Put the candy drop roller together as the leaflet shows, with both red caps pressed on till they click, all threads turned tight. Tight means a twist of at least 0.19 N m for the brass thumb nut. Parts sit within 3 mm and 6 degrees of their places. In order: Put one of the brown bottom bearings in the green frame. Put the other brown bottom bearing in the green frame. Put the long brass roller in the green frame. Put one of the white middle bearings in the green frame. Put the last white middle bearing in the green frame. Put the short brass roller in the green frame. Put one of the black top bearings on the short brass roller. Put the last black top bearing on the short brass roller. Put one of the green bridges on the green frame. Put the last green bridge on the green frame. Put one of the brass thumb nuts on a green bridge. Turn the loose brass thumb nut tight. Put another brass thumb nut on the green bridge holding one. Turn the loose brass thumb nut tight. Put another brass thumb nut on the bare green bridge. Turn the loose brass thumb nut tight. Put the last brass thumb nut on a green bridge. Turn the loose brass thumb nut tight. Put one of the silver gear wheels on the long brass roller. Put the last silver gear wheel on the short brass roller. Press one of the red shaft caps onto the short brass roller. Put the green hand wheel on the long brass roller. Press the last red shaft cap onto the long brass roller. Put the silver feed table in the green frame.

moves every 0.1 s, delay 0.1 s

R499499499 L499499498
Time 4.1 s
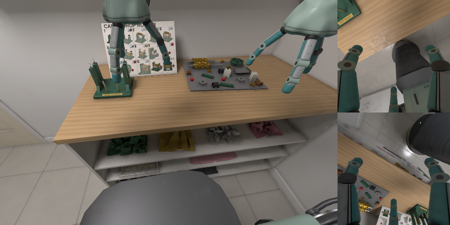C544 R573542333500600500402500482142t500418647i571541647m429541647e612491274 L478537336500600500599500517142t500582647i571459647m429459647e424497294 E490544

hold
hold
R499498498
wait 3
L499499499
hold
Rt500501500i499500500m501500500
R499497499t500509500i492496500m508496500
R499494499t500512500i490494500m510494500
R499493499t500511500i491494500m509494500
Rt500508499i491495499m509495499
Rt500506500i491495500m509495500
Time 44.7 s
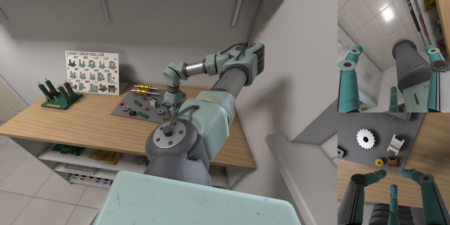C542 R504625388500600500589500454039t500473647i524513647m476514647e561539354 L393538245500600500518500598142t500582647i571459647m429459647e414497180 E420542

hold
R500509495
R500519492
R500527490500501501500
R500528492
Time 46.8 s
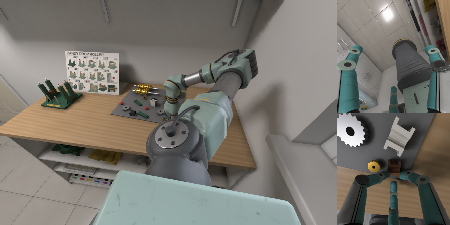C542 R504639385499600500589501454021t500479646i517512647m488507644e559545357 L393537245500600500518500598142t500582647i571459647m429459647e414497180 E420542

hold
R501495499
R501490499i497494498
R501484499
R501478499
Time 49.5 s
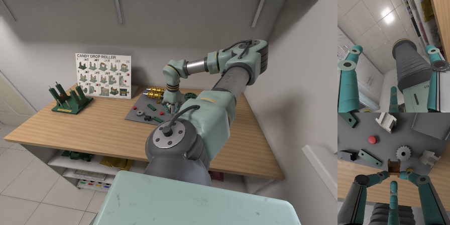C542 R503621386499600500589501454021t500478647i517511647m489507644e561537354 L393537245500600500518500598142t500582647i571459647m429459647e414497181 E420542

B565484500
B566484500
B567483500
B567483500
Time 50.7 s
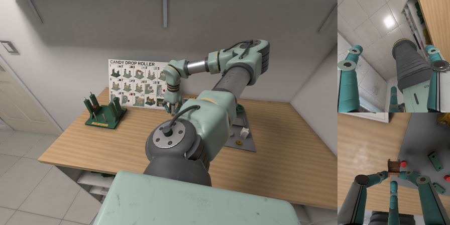C542 R504621385500600500589500454021t500478647i517511647m489507644e563537353 L394537245501600500517500598142t500582647i571459647m429459647e415497180 E420542

B534492500
B527494500
B520495500
B513496500
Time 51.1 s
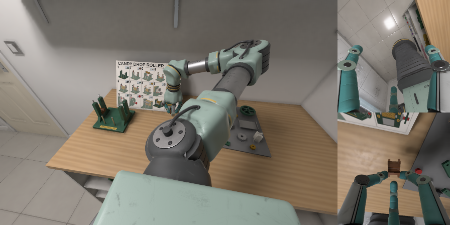C542 R505621385500600500589500454021t500478647i517511647m489507644e564537352 L394537245501600500518500598142t500582647i571459647m429459647e415497179 E420542

hold
hold
hold
hold
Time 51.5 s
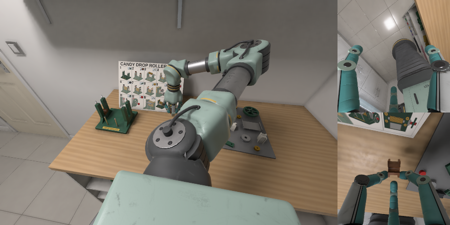C542 R505621385500600500589500454021t500478647i517511647m489507644e563537352 L394537245501600500518500598142t500582647i571459647m429459647e415497180 E420542

hold
hold
hold
hold
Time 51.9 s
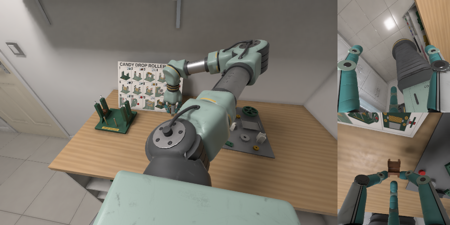C542 R504621385499600500589501454021t500478647i517511647m489507644e562537353 L393537245500600500518500598142t500582647i571459647m429459647e414497181 E420542

hold
hold
hold
hold
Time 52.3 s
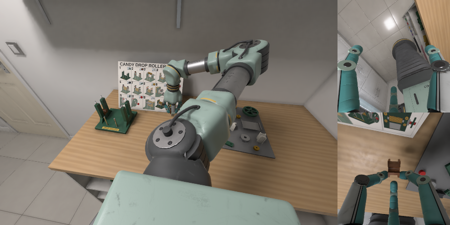C542 R504621385499600500589501454021t500478647i517511647m489507644e562537353 L393537245500600500518500598142t500582647i571459647m429459647e414497180 E420542

hold
hold
R501497500
R501494501500501500500
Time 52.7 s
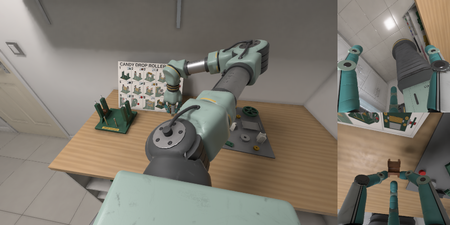C542 R504621385500600500589501454021t500478647i517511647m489507644e562537353 L393537245500600500518500598142t500582647i571459647m429459647e414497180 E420542

R501490503500502500500e495492502
R500486505500503500500e493487502
R498483508501504500500e491482502
R496479509501504500500e490480502
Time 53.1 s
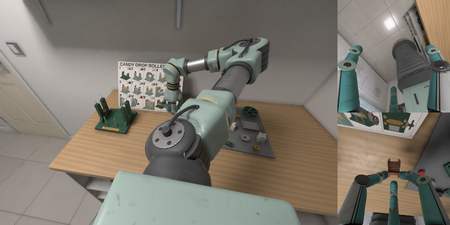C542 R504619386500600500588500452021t500478647i517511647m489507644e561535353 L393537245500600500518500598142t500582647i571459647m429459647e414497180 E420542

R494476511501505500500e486477503
R491472512501505501500e483475504
R488471512501506501500e478472505
R483469512501506501500e476471505
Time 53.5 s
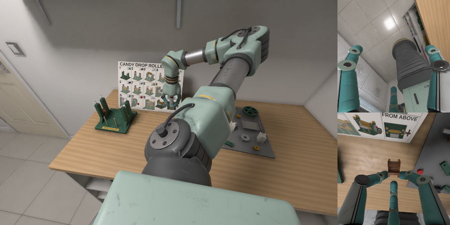C542 R502612390500600501585501448021t500478647i517511647m489507644e558528353 L393537245500600500518500598142t500582647i571459647m429459647e414497180 E420542

R479468511501505500500e471470506
R473468510501505500500e467471507
R468469508501504500500e464472507
R463472505e461474508
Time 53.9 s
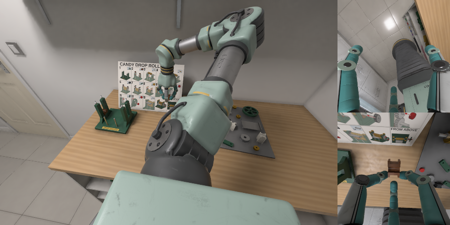C542 R495602395500600502581501442021t500478647i517511647m489507644e547516355 L393537245500600500518500598142t500582647i571459647m429459647e414497180 E420542

R459475503501503501500e459476508
R455478499e456478508
R452482496501503501500e455481507
R450487492e453484507
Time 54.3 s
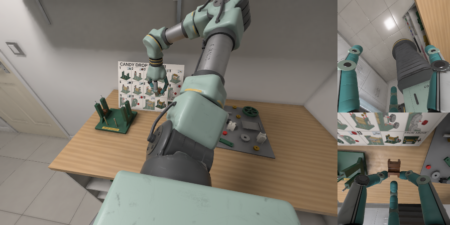C542 R483595396500600503580502440021t500478647i517511647m489507644e538509356 L393537245500600500518500598142t500582647i571459647m429459647e414497180 E420542

R450492489e453487506
R450496487e454490506
R452499484e455493505
R454502483501501501500e457496504
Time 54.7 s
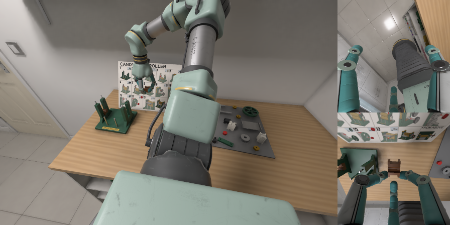C542 R467592393500600503579502438021t500478647i517511647m489507644e523504358 L393537245500600500518500598142t500582647i571459647m429459647e415497180 E420542

R457505481e459497503
R461507480e462499502
R465508480e465500502
R470508481e468501501
